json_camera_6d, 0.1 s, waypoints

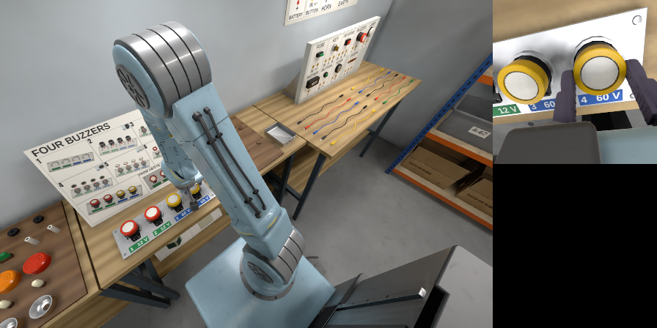R -219 98 719, -16 46 87, 76 -51 41, 47. Base. Camera 1467, 0 -64 -77
{"arm": {"position": [-0.219, 0.098, 0.719], "rotation": [-0.632, -0.727, 0.269, 0.758, -0.505, 0.412], "gripper": 0.047}, "base": [0.000, 0.000, 0.000]}

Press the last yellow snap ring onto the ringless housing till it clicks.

{"arm": {"position": [-0.219, 0.106, 0.730], "rotation": [-0.629, -0.728, 0.273, 0.758, -0.497, 0.423], "gripper": 0.036}, "base": [0.000, 0.000, 0.000]}
